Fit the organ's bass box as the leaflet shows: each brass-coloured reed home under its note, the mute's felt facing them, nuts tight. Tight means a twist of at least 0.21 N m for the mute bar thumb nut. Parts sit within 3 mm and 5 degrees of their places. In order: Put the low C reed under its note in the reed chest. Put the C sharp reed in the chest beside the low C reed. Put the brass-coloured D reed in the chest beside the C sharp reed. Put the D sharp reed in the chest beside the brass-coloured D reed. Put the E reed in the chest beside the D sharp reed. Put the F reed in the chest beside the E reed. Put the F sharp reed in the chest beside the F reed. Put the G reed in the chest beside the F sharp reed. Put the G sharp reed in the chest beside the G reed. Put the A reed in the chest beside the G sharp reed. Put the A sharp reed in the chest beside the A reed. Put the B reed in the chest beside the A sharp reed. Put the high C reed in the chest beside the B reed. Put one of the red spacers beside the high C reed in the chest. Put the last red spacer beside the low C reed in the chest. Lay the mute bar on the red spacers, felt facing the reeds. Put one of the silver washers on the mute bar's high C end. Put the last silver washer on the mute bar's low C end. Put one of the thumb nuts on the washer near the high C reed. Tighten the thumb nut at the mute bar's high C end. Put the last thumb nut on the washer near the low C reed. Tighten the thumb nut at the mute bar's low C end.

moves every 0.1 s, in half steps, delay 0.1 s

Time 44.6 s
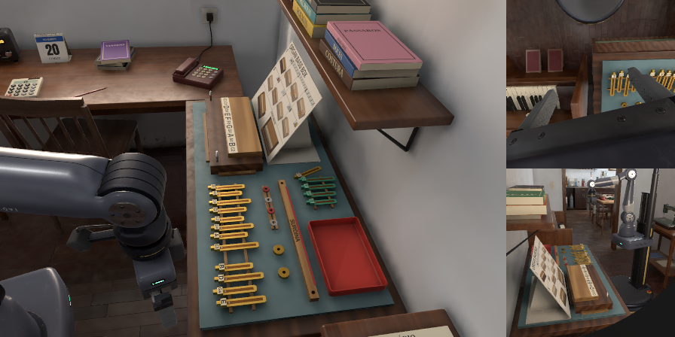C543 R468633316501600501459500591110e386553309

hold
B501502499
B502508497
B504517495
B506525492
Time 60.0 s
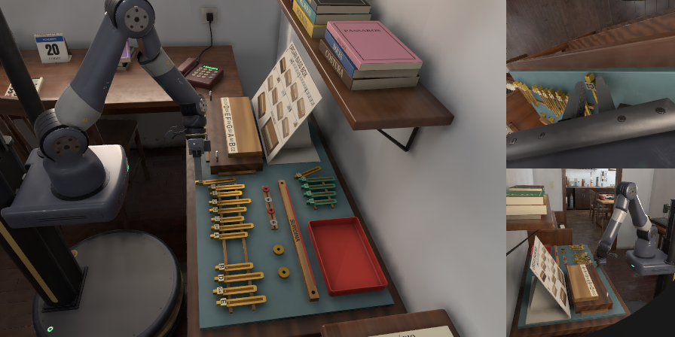C543 R463699447509581443488558581018e427574460

R495474498524500505500
R494476496530502504514
R491484495535502505500
R489490496535500506500
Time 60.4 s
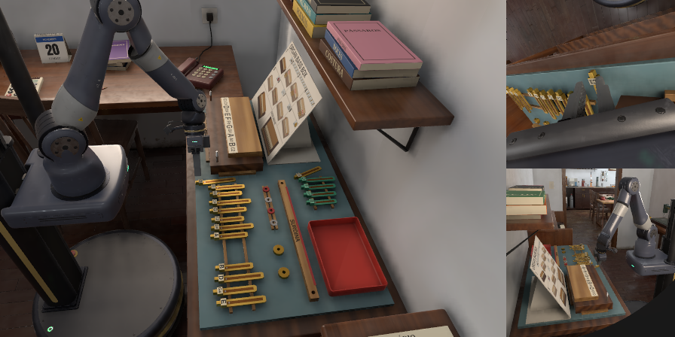C543 R462694447507591459487541590023e420567450

R489492496537500506500
R489494496537500506500
R489492496535500506500
R491492495528500505500
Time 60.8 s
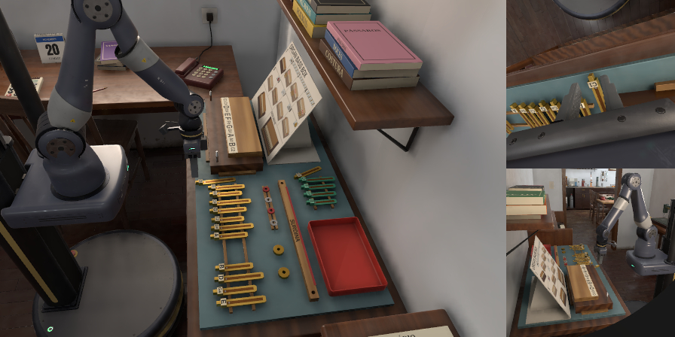C543 R460693447503599486485514598032e416563440

R494494496521500504500
R496496500514500503500
R497498499
hold
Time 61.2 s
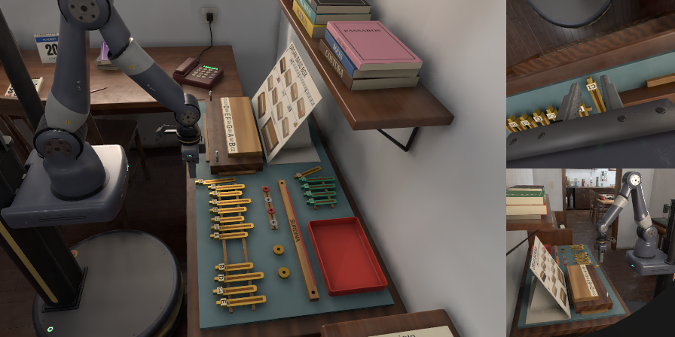C543 R459691446500600500485500599032e415562436

hold
R498516496500498500485
R499534494500496500500
R501542493500494500500
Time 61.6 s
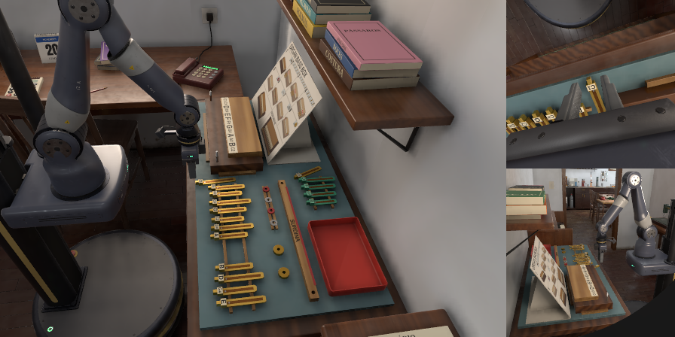C543 R459694446500600500484500599024e418563437

R501540493500494500500
R502528495500496500500
R503516497
R504508498
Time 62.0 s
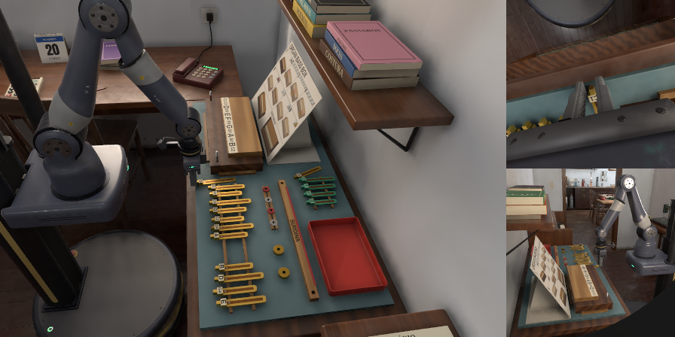C543 R460702445500600500480500598017e425567437

R504504500
hold
R500500500500498500500
R499500498500498500483
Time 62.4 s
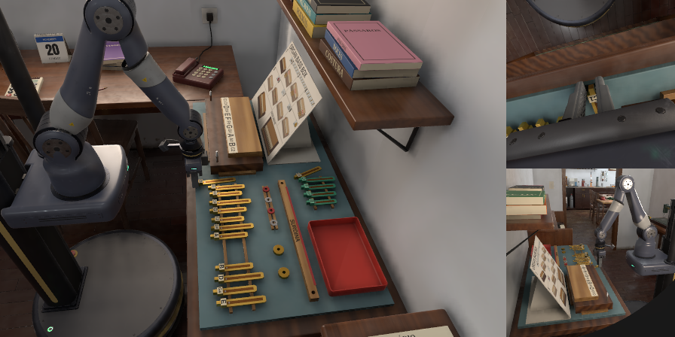C543 R460703445500600500480500598017e426567438

hold
hold
hold
hold
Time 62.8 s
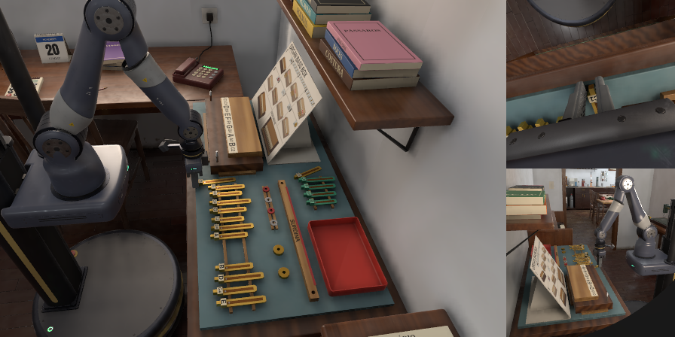C543 R461703445500600500480500598016e426568438

hold
hold
hold
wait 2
R500474500
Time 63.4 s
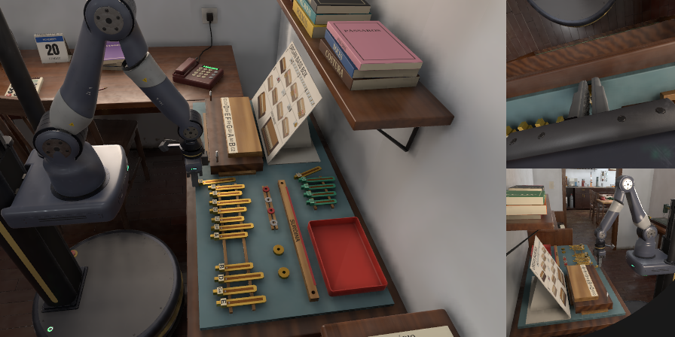C543 R460703445500600500480500598007e426568438

R500446500
R499420503
R500406509
R501410532500502500500
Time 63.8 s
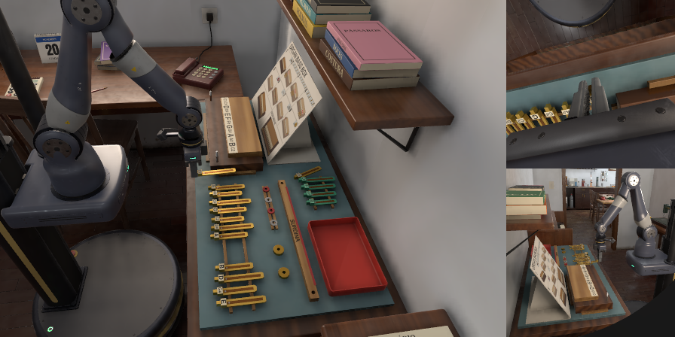C543 R460687446500600500480500598007e412560435

R499430557
R497458584
R497482599500502500500
R498494606
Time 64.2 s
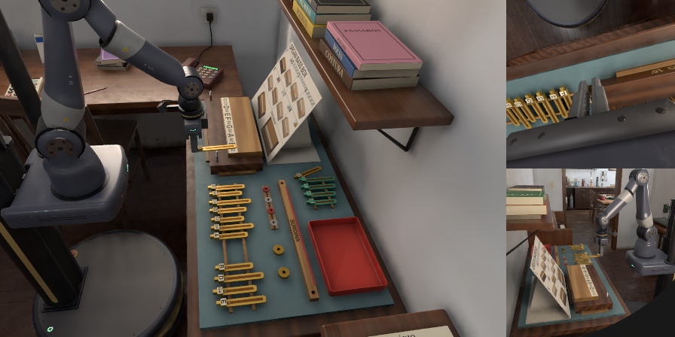C543 R460676463500600499481501598007e405558440

R499494607502502499500
R497494608502502499500
R497494608502502499500
R498494610502502499500
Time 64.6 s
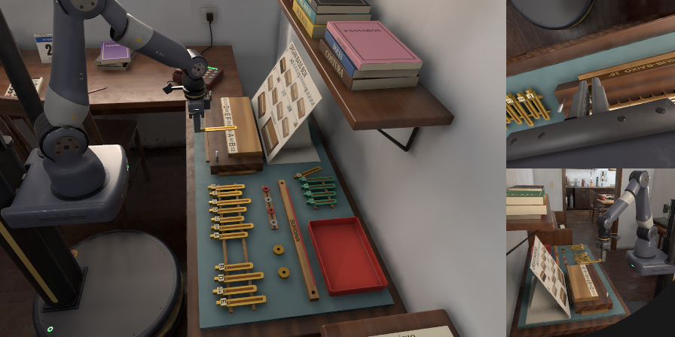C543 R459675487500600499482501598007e408561450

R499494607502502499500
R498494606
R497494608502502499500
R496494602
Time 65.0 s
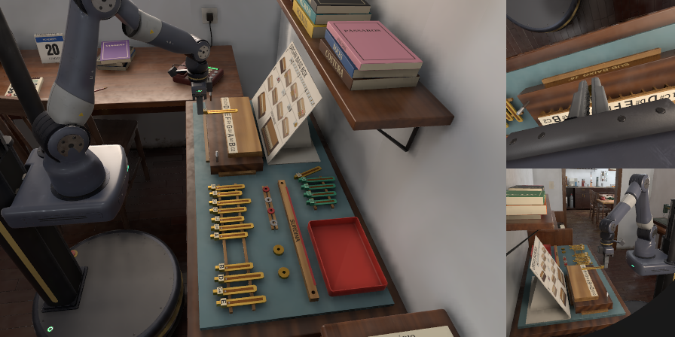C543 R458674512500600499484501599007e411567462

R497494593502502499500
R500496574
R499496548
R499496522
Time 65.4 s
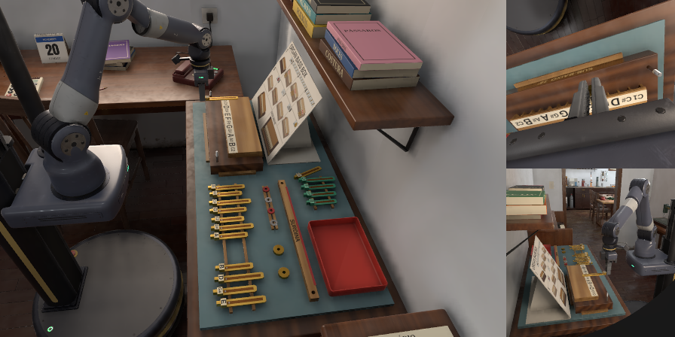C543 R458673528500600500485500599007e412572471

hold
hold
hold
R499498498
R496500502
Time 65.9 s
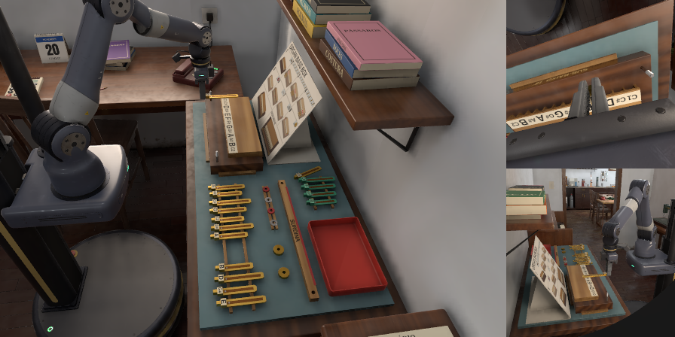C543 R458673529500600500485500599007e412572472

R485506511
R468514523
R450522535
R439528544500502500500
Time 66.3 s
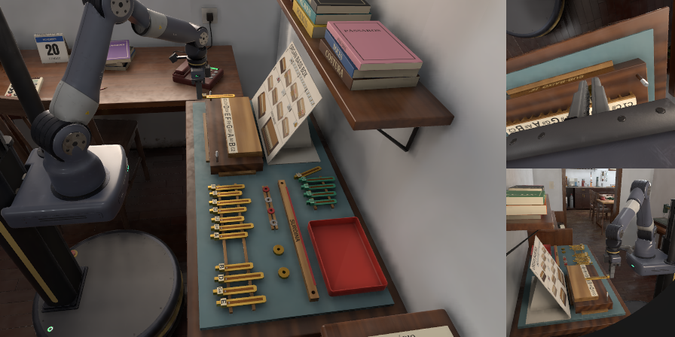C543 R451676534500600500485500599007e410574475

R436532548
R440536543
R458538529
R476542515
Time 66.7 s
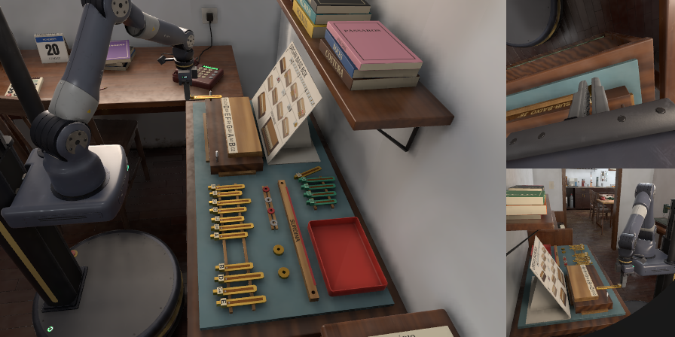C543 R439684544500600499486501599007e407577483

R489540505
R496536500
R499518498
hold
